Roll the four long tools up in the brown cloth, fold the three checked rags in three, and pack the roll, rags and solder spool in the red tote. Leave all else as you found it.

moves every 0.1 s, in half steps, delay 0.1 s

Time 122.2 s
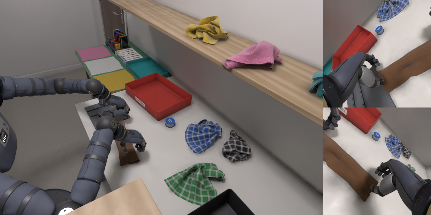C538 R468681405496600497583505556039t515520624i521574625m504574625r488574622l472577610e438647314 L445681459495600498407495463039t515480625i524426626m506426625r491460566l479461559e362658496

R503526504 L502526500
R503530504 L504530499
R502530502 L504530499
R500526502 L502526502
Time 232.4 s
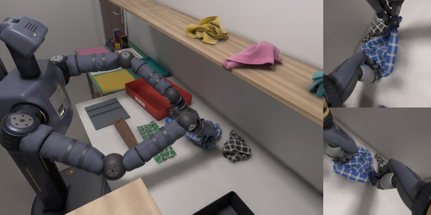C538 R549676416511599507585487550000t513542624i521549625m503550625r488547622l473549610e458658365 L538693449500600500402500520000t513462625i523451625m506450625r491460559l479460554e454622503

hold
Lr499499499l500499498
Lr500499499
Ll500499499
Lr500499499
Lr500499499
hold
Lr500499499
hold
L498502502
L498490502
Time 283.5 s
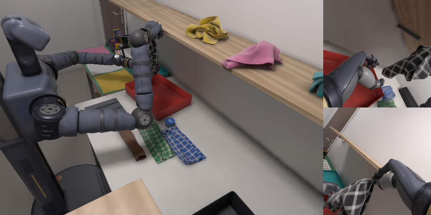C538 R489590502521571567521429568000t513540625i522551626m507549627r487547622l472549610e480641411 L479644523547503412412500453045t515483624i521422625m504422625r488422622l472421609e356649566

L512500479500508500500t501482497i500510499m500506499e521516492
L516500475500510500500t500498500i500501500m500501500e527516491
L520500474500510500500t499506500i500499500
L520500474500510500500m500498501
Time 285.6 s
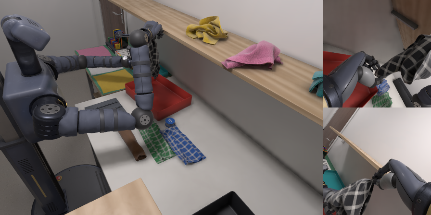C538 R489590502521571567521429568000t513540625i522551626m507549627r487547622l472549610e480641411 L486645511532503405405500468027t515476624i521433625m504434625r488435622l472433609e370654562

Lt500496500i500504500m500504500r500506500l500504500
L500500500t500496500i500504500m500504500r500506500l500505500
Lt500496500i500504500m500504500r500506500l500504500
Lt500496500i500504500m500504500r500506500l500504500
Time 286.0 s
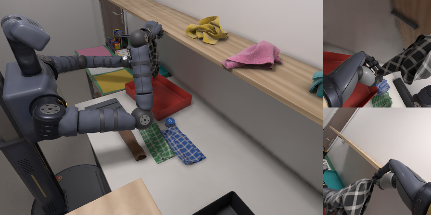C538 R489590502521571567521429568000t513540625i522551626m507549627r487547622l472549610e480641411 L486645511532503405405500468018t515472624i521438625m504439625r488443622l472439609e370654562

Lt500496500i500505500m500504500r500506500l500504500
Lt500496500i500505500m500504500r500506499l500504500
Lt500496500i500505500m500504500r500506499l500505500
Lt500496500i500505500m500504500l500505500
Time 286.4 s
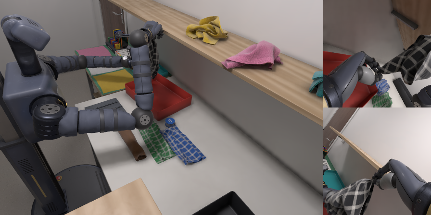C538 R489590502521571567521429568000t513540625i522551626m507549627r487547622l472549610e480641411 L486645511532503405405500468008t515467624i521443625m504444625r488450622l472444609e370654562

Lt500496500i500505500m500504500l501505500
Lt500496500i500505500m500505500l501505500
Lt499495500i500506499m500505500
Lt499495500i500506499m500505500
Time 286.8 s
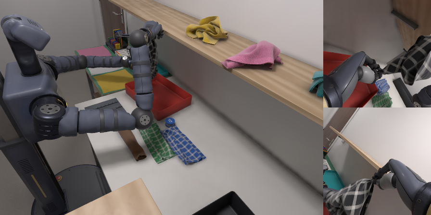C538 R489590502521571567521429568000t513540625i522551626m507549627r487547622l472549610e480641411 L486645511532503405405500468000t516463624i521448626m504448626r488453621l472450609e370655562

Lt500494500m500505500
Lt500493499
Lt501488496i499507497m500504498
Lt503474489i498514494m501507495
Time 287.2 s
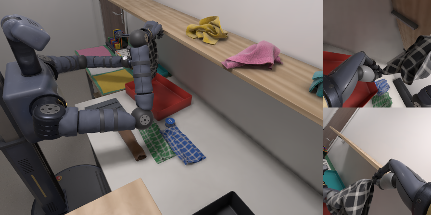C538 R489590502521571567521429568000t513540625i522551626m507549627r487547622l472549610e480641411 L486645511532503405405500468000t515463626i522450626m504451627r488453621l473451609e370655562

Lt505462481i497520490m501511493
Lt505460480i497521490
hold
hold
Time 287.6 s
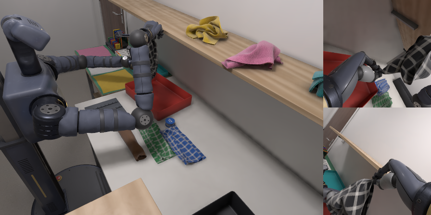C538 R489590502521571567521429568000t513540625i522551626m507549627r487547622l472549610e480641411 L486645511532503405405500468000t515462625i522450625m507451626r488453621l473451609e370655562

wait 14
Re503496493
Re512480467
Re520460443
Re519452437
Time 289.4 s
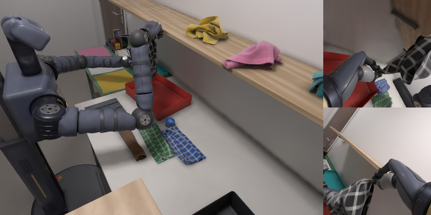C538 R489590502521571567521429568000t513540625i522551626m507549627r487547622l472549610e481639408 L486645511532503405405500468000t515462625i522450625m508451626r488453621l473451609e370654562

Re514448436
Re511440439
Re504442446 Le500502500
Re501444449
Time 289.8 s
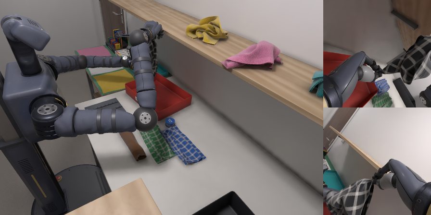C538 R489590502521571567521429568000t513540625i522551626m507549627r487547622l472549610e485627394 L486645511532503405405500468000t515462625i522450625m508451626r488453621l473451609e370655562

Re496438456
Re492438459
Re489438463
Re488446470
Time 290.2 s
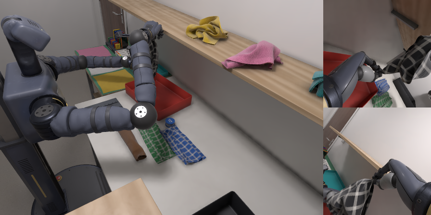C538 R489590502521571567521429568000t513540625i522551626m507549627r487547622l472549610e484614384 L486645511532503405405500468000t515462625i522450626m508451626r488453621l473451609e370655562

hold
hold
hold
hold
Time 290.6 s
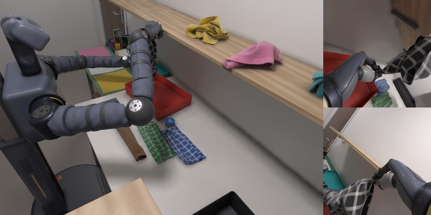C538 R489590502521571567521429568000t513540625i522551626m507549627r487547622l472549610e482607380 L486645511532503405405500468000t515462625i522450626m508451626r488453621l473451609e370655562

hold
R501502494501502504500 L496496503504498501500
R504504489500504508500 L493492507511496502500
R507506484498506511500 L492486512514494501500
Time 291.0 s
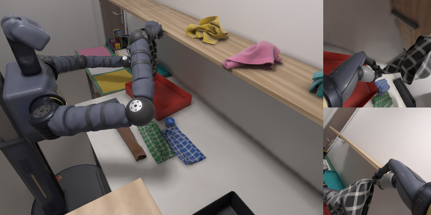C538 R489590502521571567522429567000t513540625i522551626m507549627r487547622l472549610e482607380 L486644511532504405405500468000t515462625i522450626m508451626r488453621l473451609e369654562

R508508480498508513500 L488482514519494503500
R510512476499510516500 L486480515521492504500
R512514475499510518500 L487478517523490504500
R512516475499510518500 L485476517525490503500
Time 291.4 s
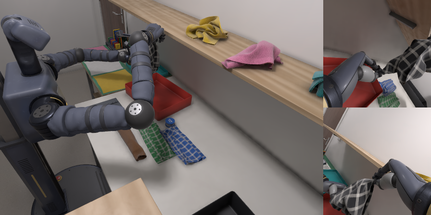C538 R491592497518573566533433566000t513540625i522551626m507549627r487547622l472549610e482608377 L484641515537518409407503463000t515462625i522450626m508451626r488453621l473451609e366643567

R510518478499510518500 L485476517525490503500e482412512
R508518480497510519500e499502492 L486476515525490503500e481408508
R507516480497510519500e497500484 L486476513525490503500e482414501
R507518482499512518500 L486476513525490505500e481422497
